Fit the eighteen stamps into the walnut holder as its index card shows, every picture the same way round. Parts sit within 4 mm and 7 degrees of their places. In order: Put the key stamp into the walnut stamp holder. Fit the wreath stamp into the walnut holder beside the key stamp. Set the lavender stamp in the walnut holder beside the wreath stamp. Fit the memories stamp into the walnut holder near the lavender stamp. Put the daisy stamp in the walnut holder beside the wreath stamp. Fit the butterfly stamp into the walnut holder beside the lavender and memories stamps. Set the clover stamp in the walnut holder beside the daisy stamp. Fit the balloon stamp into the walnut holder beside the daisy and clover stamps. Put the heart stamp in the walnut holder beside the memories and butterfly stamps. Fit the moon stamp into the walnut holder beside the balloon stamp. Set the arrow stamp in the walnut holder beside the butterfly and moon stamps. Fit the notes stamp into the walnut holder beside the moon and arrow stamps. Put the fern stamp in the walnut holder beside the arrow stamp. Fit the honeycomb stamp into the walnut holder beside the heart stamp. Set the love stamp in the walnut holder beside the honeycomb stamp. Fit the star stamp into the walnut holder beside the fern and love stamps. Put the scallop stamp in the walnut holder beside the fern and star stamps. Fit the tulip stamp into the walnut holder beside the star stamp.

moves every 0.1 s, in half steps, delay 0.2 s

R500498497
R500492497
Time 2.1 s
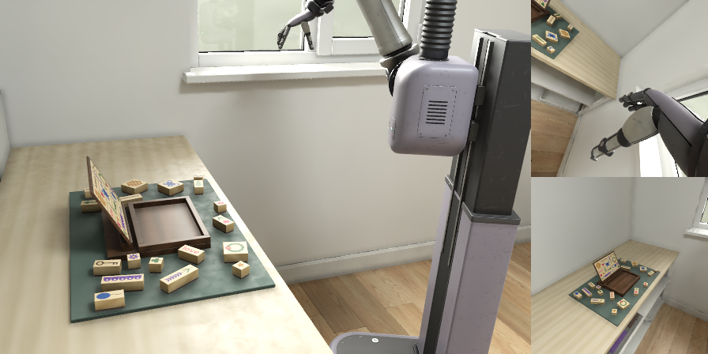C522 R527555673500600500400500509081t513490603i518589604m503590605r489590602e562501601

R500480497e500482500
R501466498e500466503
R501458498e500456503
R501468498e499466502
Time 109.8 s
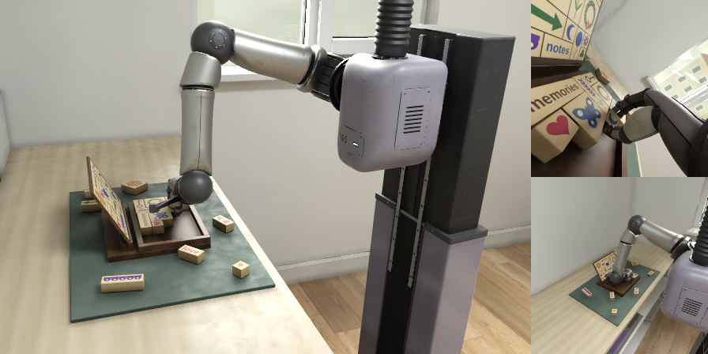C522 R450632530485590541468456584021t513522605i520556606m506556605r492535549e475534519

Rt500498500i500502500m500502500
Rt500497500i500504500m500503500
Rt500496500i500505500m500504500
Rm500505500r500499503
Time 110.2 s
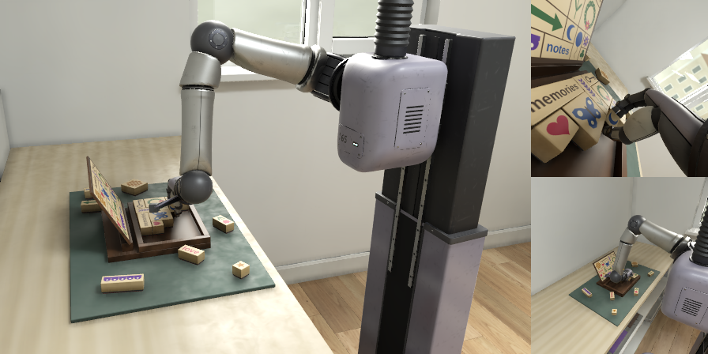C522 R450631530485590541468456584025t513520605i520557606m506557606r492535549e475534519

Rr500499504
Rr500499505
hold
R501496498r500500502
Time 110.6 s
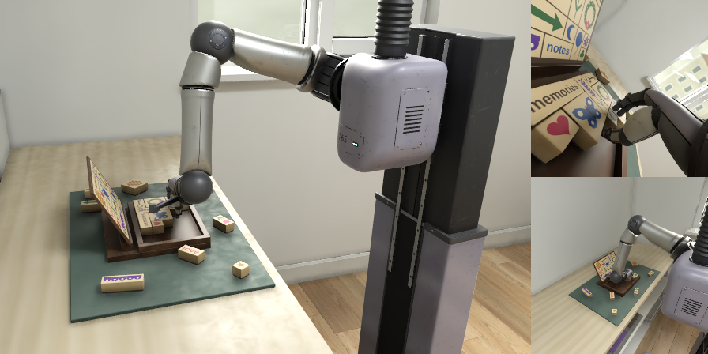C522 R450631530485590541468456584033t513517605i520562606m506562606r492534552e475534519

R501486498r500500501
R500472500500498500500r500500501
R495458506498494499500
R484452512494486498500t500497500i500503500m500503500
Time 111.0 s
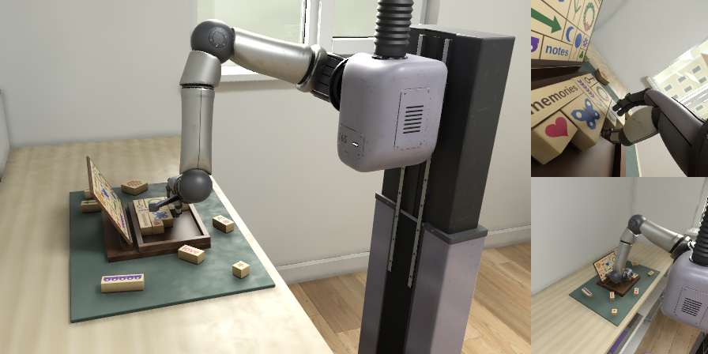C522 R450630530485590541468456584033t513516605i520562606m506563606r492534555e475534519

R464458527491474495500t500489500i500512500m500511500
R446470538487460494500t500486500i500515500m500514500
R434484546485452492500
R428494549485448490500
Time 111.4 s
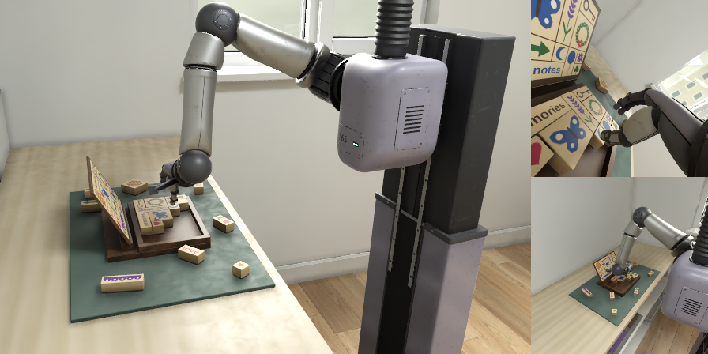C522 R446623533483592536458460582046t513511605i520569606m506569606r492534555e477526524

R427500547486446488500
R425502540486442488500
R424502532488442487500
R425504525489442485500
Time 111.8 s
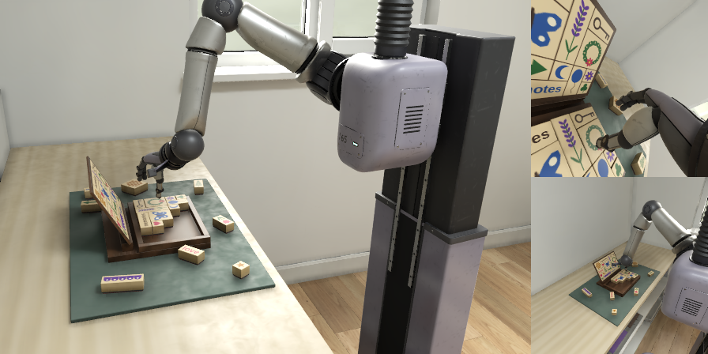C522 R432622541480596521431471567062t513502605i520577606m506577606r492534555e479519536

R425504516492440485500
R423506509492440485500
R424506502493440483500
R425508498496440483500
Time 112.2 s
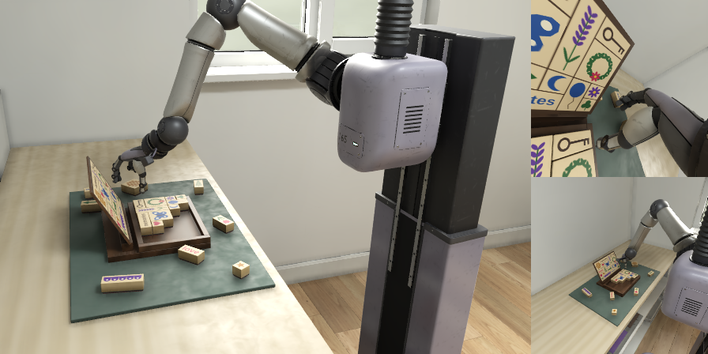C522 R418624545484598508409483539063t513502605i520577606m506577606r492534555e480519548

R426508494498440485500
R430512492498442485500
R440516490499450486500
R453520493499460489500
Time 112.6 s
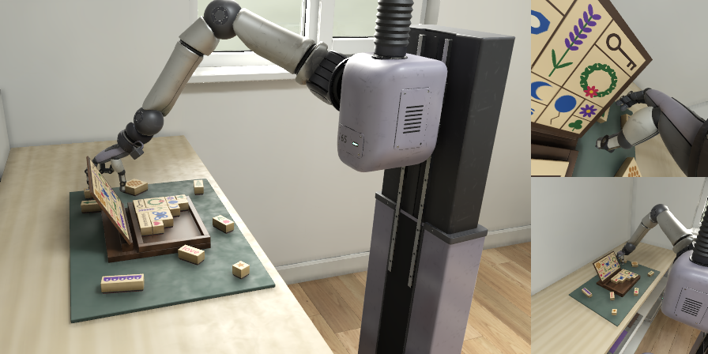C522 R405626545493600501400493503063t513502605i520577606m506577606r492534555e478525552

R470520495500474494500
R486518498500486497500
R496512499
hold
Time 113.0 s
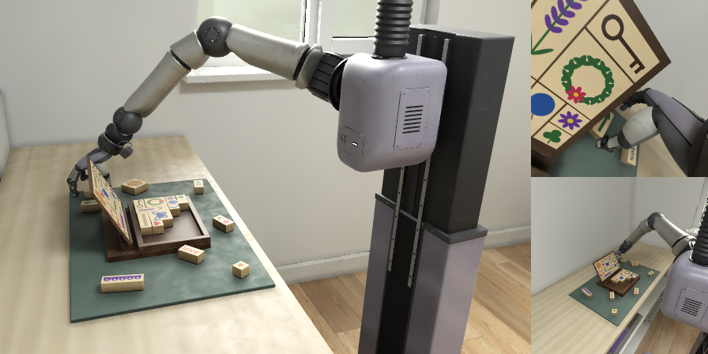C522 R397629544500600500402500480063t513502605i520577606m506577606r492534555e474535552

hold
hold
R503508497
R503516497
R503524497
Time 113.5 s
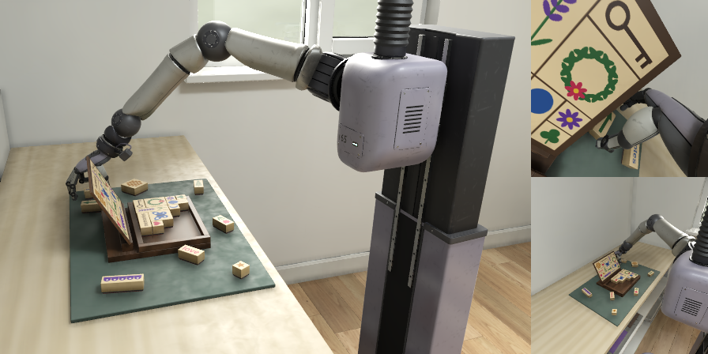C522 R396631544500600500402500478063t513502605i520577606m506577606r492534555e474537552

R501522498
R501514498
R501508498t500502500i500497500m500496500
Rt500503500i500496500m500495500
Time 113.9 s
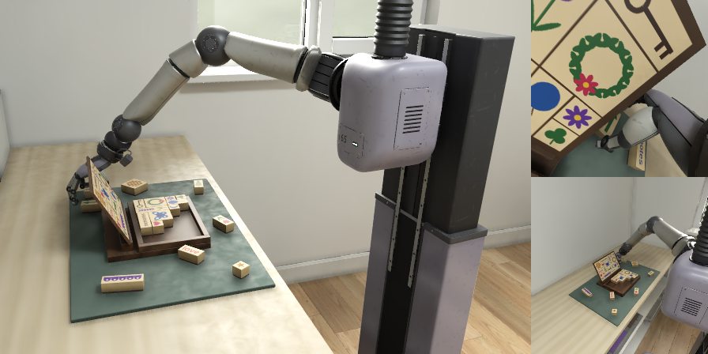C522 R396635543500600500402500479063t513502605i520577606m506577606r492534555e473540553

hold
Rt500503500i500496500m500495500
Rt500503500i500496500m500495500
Ri500496500m500495500
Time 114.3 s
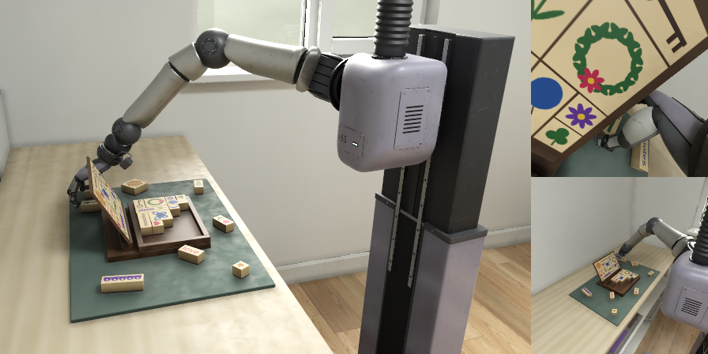C522 R396636543500600500402500479057t513504605i520574606m506573606r492534555e473541553

Rt500503500i500496500m500494500
Ri500496500m500494500
Rt500498500i500496500m500500499
Ri500495500
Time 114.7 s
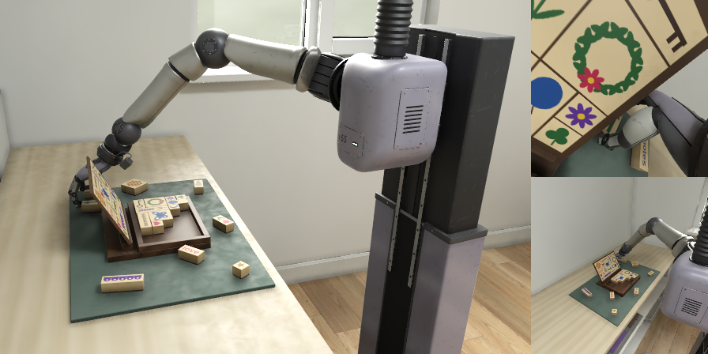C522 R396636543500600500402500479050t513506605i520569606m506568606r492534555e473541553

Ri500495500
Rt500503500i500499500m500497500
Rt500508500i500499500m499495500r500500498
hold
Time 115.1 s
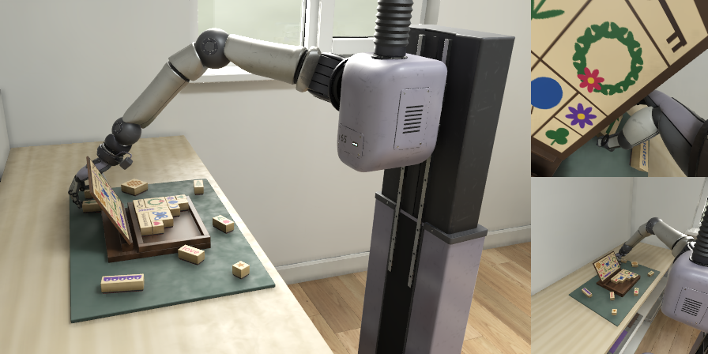C522 R396636543500600500402500479050t513504605i520565606m506567605r492534555e473541553

Ri500497500r500500497
Ri500497499
R503494500m500496499r500500498
R503484500r500500498
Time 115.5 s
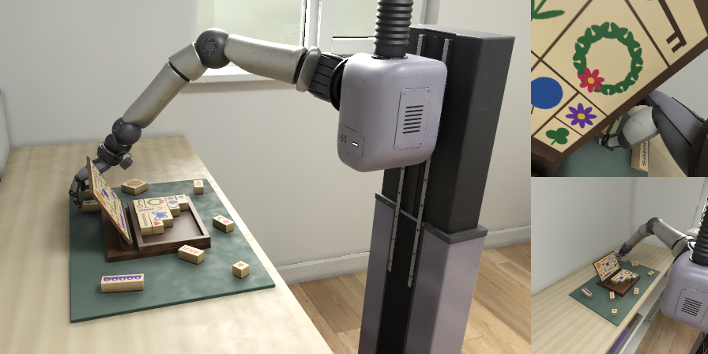C522 R396636543500600500402500479048t513505605i520566606m505566605r492534553e473541553

R503468500
R511450502499506502500
R523438507500512503500i499497500r500501498
R548444515499526504500
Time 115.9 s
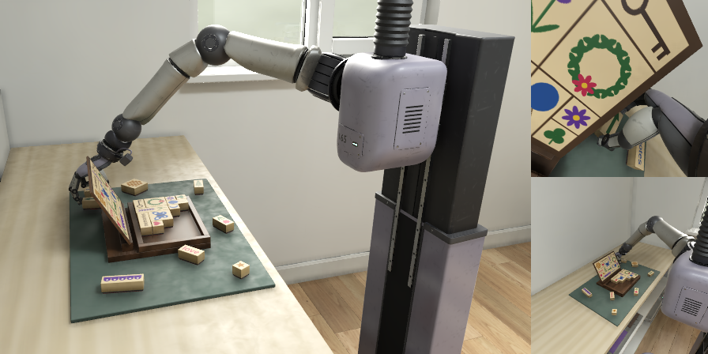C522 R396633543500600500402500479048t513505605i520565605m505565605r492534551e473539553

R571458519500540506500
R586474517501550508500
R593484507501556508500e529438494
R593488491501558508500
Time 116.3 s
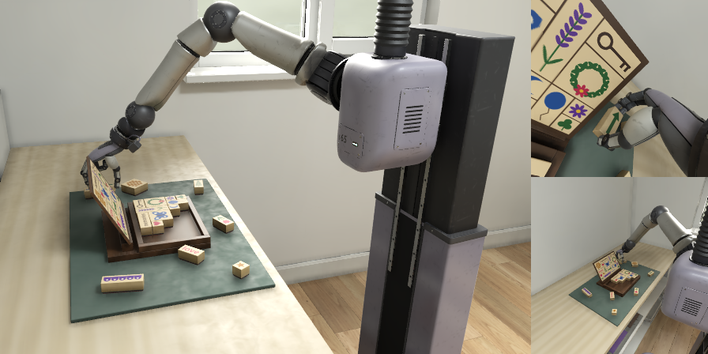C522 R405624546497600500400497497048t513505605i519566605m505565605r492535549e478527554

R590492475502560507500
R584492462505560507500
R582492452506560508500
R580492448506560508500
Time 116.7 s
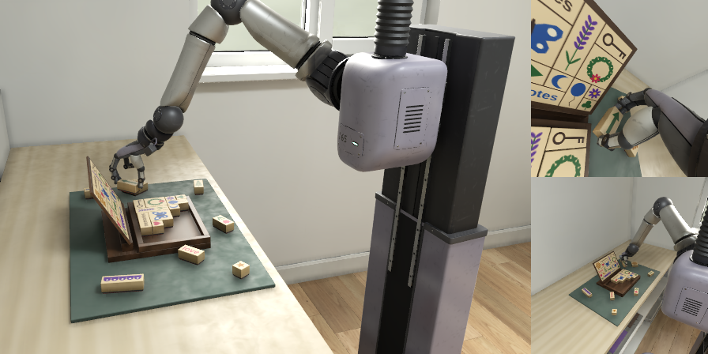C522 R421622544492600502406491532048t513505605i519565605m505565605r492535549e482516550

R580492445505560507500
R577492445506560505500
R577492445507560504500
R577494445507558504500
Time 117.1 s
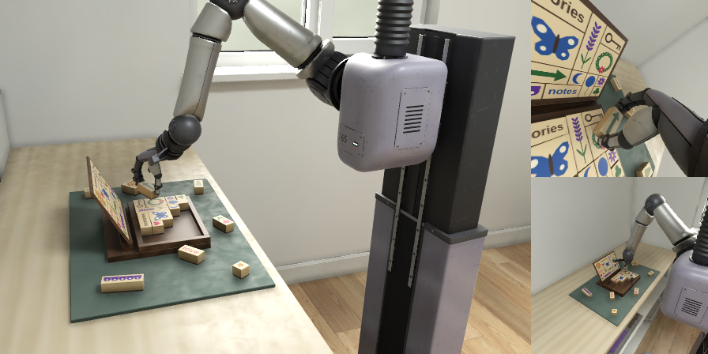C522 R435620535488599509425485564048t513505605i519565605m505565605r492535549e483513535

R574496445507556504500
R565502453507550504500
R553510461506542502500
R536516473504528501500
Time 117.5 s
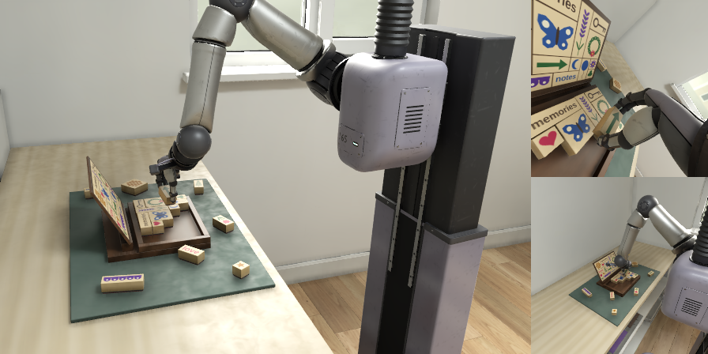C522 R448619526490598517453480586048t513505605i519565605m505565605r492535549e484513523

R522518484503516500500
R509514492
hold
hold
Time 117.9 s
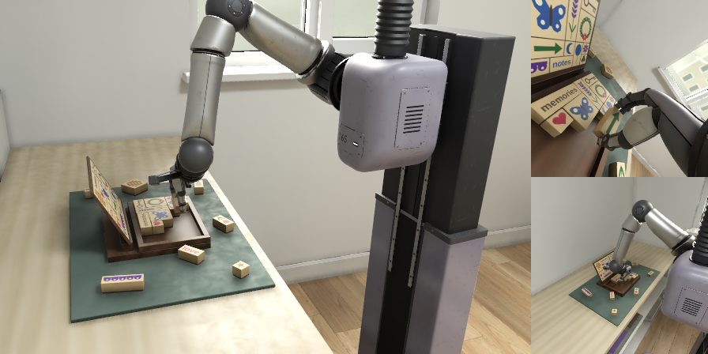C522 R454622522492597522468477592048t513505605i519565605m505565605r492535549e483517517

hold
R500502503498498499500
R498506506498496499500
R498510506
R499516502
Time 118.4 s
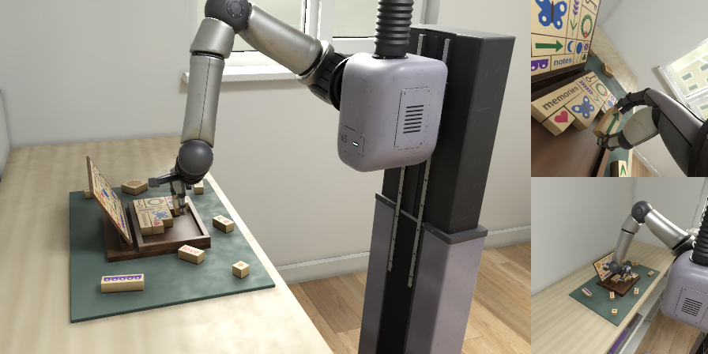C522 R454623522493597522468477592048t513505605i519565605m505565605r492535549e482518517

R500522500
R501526498
R501524498
R501520498
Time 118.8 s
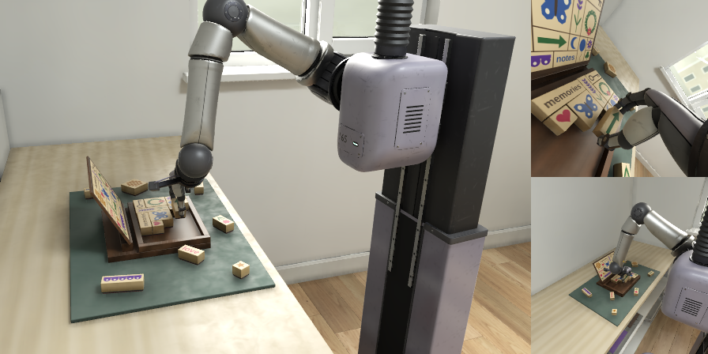C522 R453626523493598521466478591048t513505605i519565605m505565605r492535549e481521517

R497514500
R496508502
R496502502
hold
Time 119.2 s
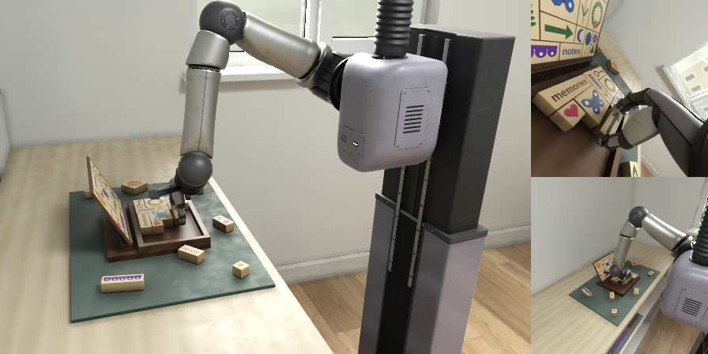C522 R453630523493597521466478591048t513505605i519565605m505565605r492535549e480524515

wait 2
Rt500504500i500499500m500498500
Rt501500500i500499500m500499500
Rt500498500i500502500m500502500
Rt500497500i500503500m500503500
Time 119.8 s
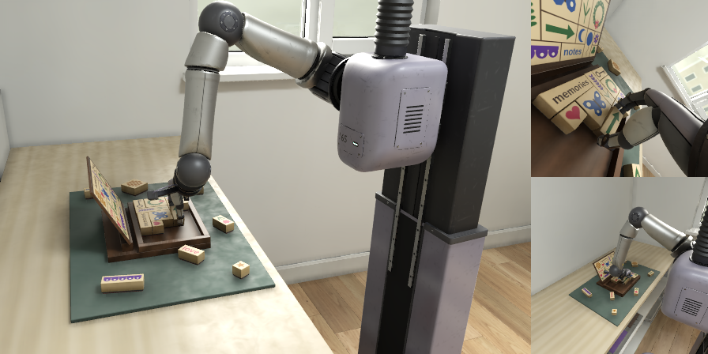C522 R452631523493598521466478591048t513505605i519566605m505565605r492535549e480524516

Rt500496500i500505500m500504500
Rt500498500i500504500m500504500
Rt500501500i500506500m500507500r500499503
Rt500503500i500505500r500499505
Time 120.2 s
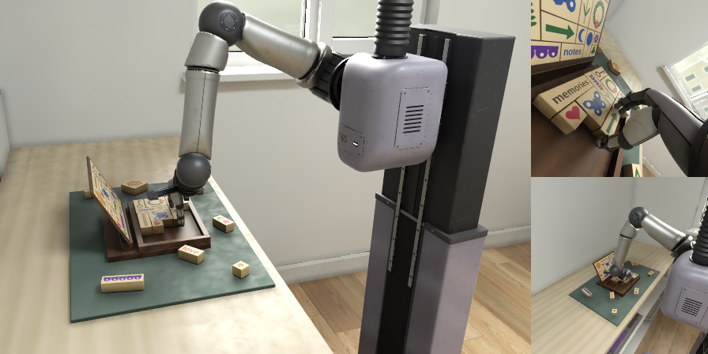C522 R452631523493598521466478591054t513502605i520569605m505568605r492535549e480524516

R501492498
R501480498r500500504
R496468505500494500500t500498500i500503500m500503500
R487462512497486500500
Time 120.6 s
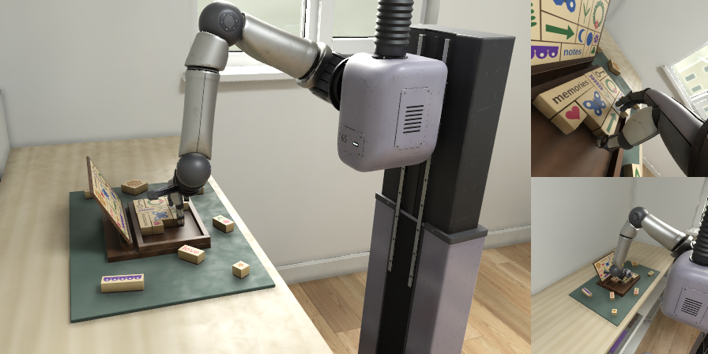C522 R452630523493598521466478591059t513503605i520575606m505575605r492534553e480524516

R466464524497474500500
R450476536496460499500
R436488545494450498500
R431498549493444496500
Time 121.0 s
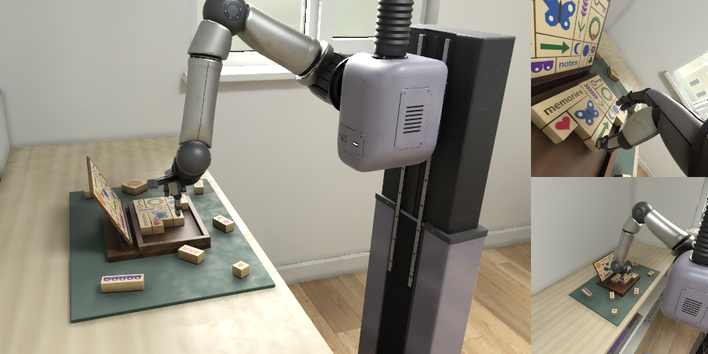C522 R450625525491598519459479589063t513502605i520577606m505577605r492534555e482519519

R430502550494444495500
R427504550494442495500
R427506550495442496500
R428506552497442495500
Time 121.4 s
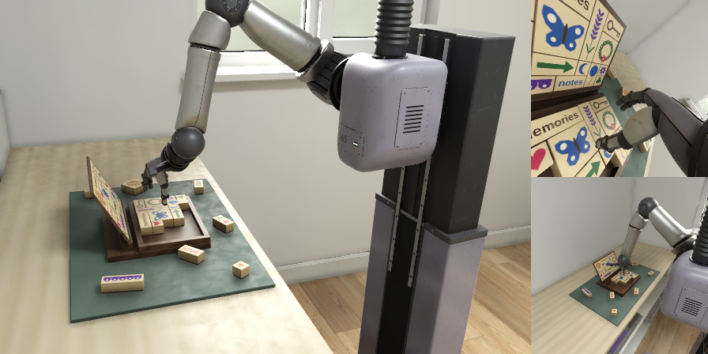C522 R437624533489599512432484572063t513501605i520577606m505577605r492534555e482515528

R428506552497442495500
R427504550497442495500
R427506550497442495500
R427506550498442493500
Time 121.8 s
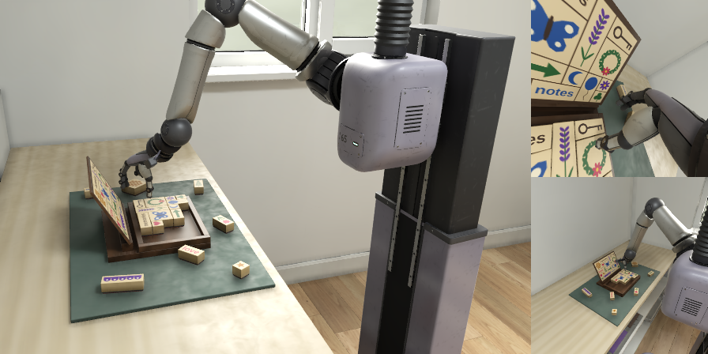C522 R424625542490599505411489543063t513501605i520577606m505577605r492534555e480517540

R427506550498442493500
R427504550501442493500
R427506550501444493500
R430506550502444494500
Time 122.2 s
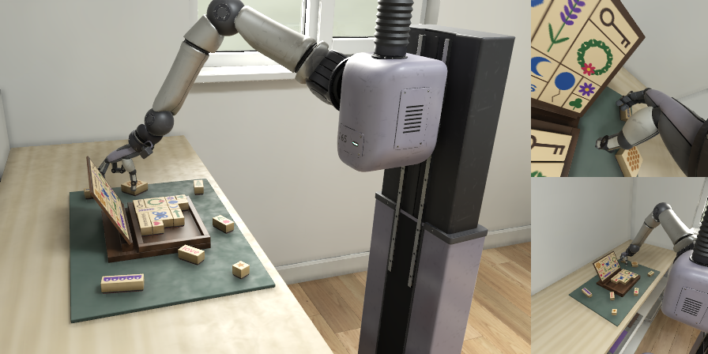C522 R410627551494600500401494509063t513501605i520577606m505577605r492534555e480524556

R435508547501450496500
R445506542501458496500
R461506532500468497500
R474508520501480498500
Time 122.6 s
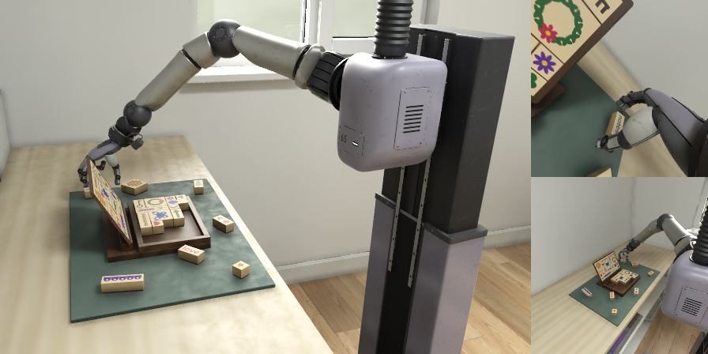C522 R397629559499600499403498474063t513501605i520577606m505577605r492534555e479540567

R488506511500488500500
hold
hold
R501498498
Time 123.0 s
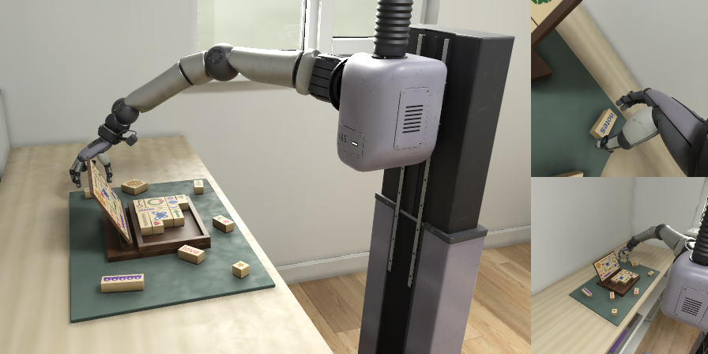C522 R392631564501600500409501459063t513501605i520577606m505577605r492534555e477552566

hold
hold
R503508497
R503518497502502501500
R503524497
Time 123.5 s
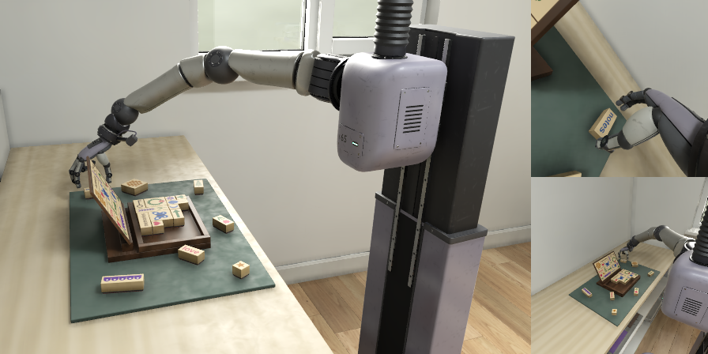C522 R391631564500600500409500458063t513501605i520577606m505577605r492534555e477553566

R501522498
R501514498
R501506498t500503500i500497500m500496500
Rt500504500i500496500m500495500
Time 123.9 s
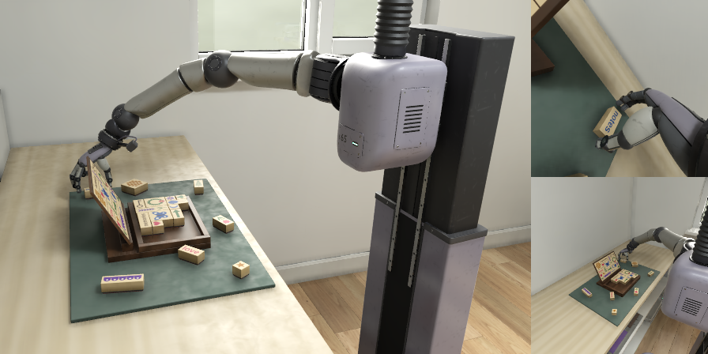C522 R391635564500600500409500459063t513501605i520577606m505577605r492534555e476556565

Ri500496500m500495500
Rt500504500i500496500m500495500
Rt500504500i500496500m500495500
Ri500496500m500495500
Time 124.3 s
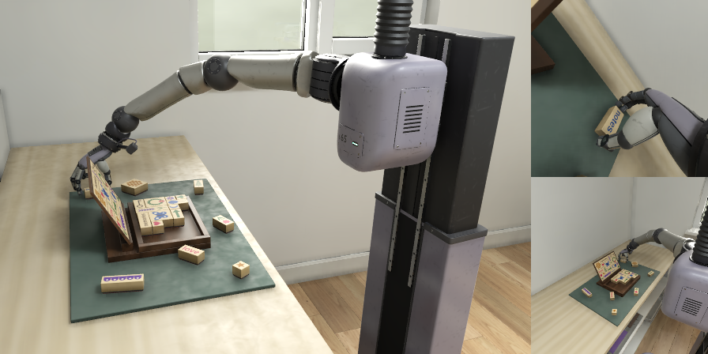C522 R391636564500600500409500459056t513505605i520574606m505573605r492534555e476557565

Rt500504500i500496500m500495500
Rt499499500i500495500m501500500
Rm500501500
Rt500501500i501500500m500499500
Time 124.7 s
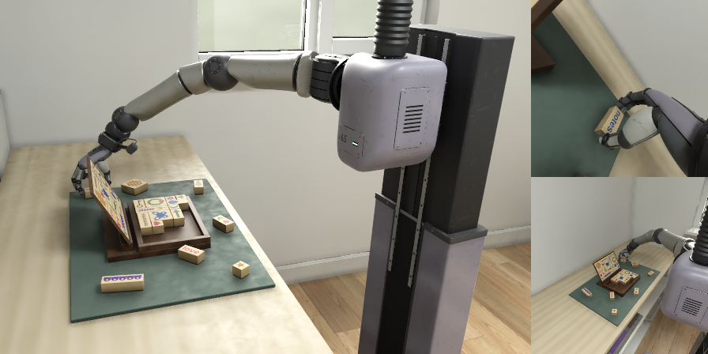C522 R391636564500600500409500459049t513507605i520569606m505568605r492534555e476557565

Rt501508500i500499500m500496500r500500499
Rm500496499r500500497
Ri499498500m500496499
Ri500497500
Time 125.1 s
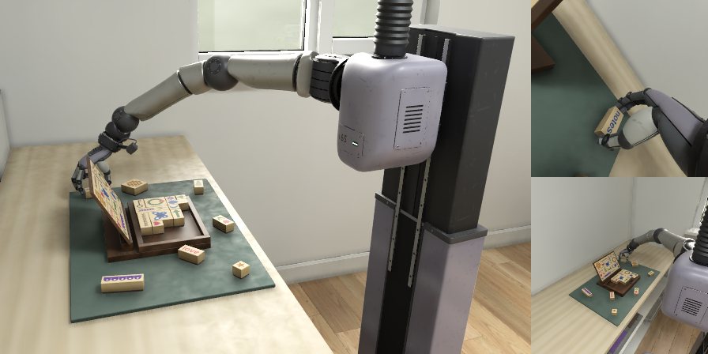C522 R391636564500600500409500459049t513507605i520568606m505568606r492534555e476557565

R503496497r500500498
R503484497r500500498
R504468498500498500500r500500498
R514450493500492500500
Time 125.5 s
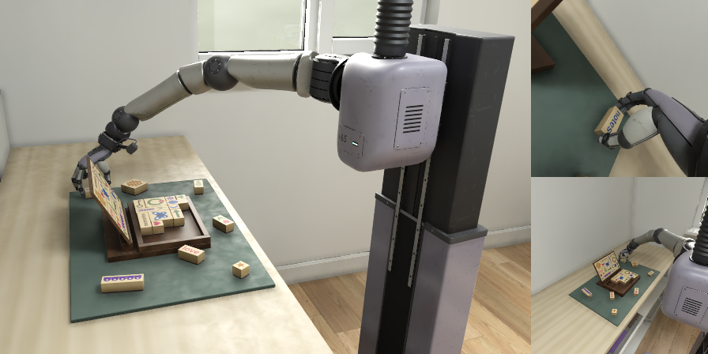C522 R391636564500600500409500459048t513508605i520568606m505568605r492534552e476557565

R532442485501484498500r500501498
R558448473501470496500
R578460465504456493500
R593474457504448493500
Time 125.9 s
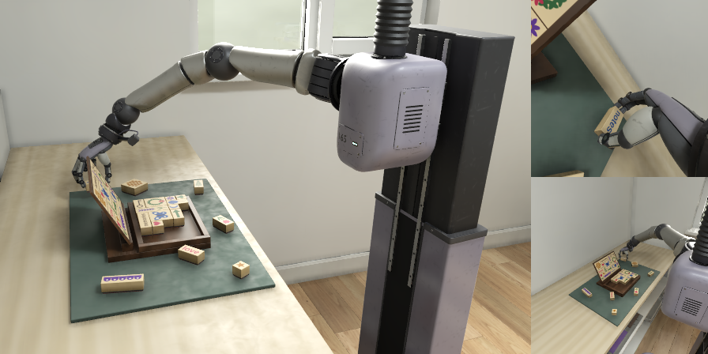C522 R393629563500600500411500455048t513508605i520568606m505568605r492534550e478549568

R599482454507444492500e535452536
R600488452507444492500e533454526
R599490451508442494500e530460521
R596492451508442494500
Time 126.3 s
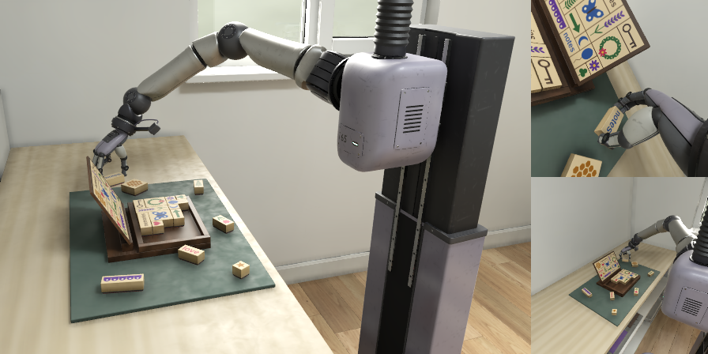C522 R408623556504600504427505432048t513508605i520568606m505568605r492535549e484538576

R596492451508440494500
R593490451507440495500
R593490451508440497500
R590488449508440497500
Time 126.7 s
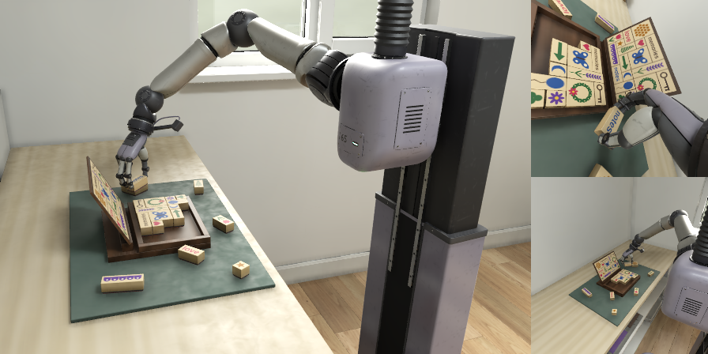C522 R426622548504599510456511411048t513508605i520568606m505568605r492535549e489532579

R590490449510440498500
R587492449510440498500
R585494452508442499500
R575500457507448501500
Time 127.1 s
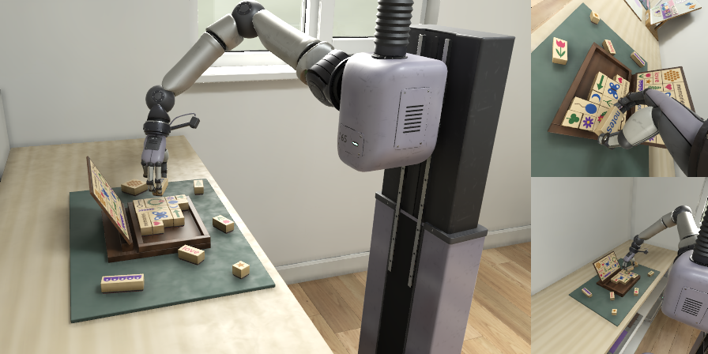C522 R442621539501599516492516402048t513508605i520568606m505568605r492535549e492526579

R561506463506456500500
R541514475504470501500
R524518484503482500500
hold
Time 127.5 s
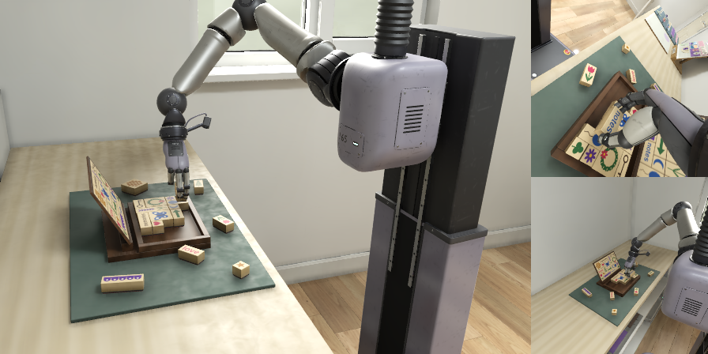C522 R455620532494598521525521406048t513508605i520568606m505568605r492535549e492522576

R505506497
hold
hold
hold
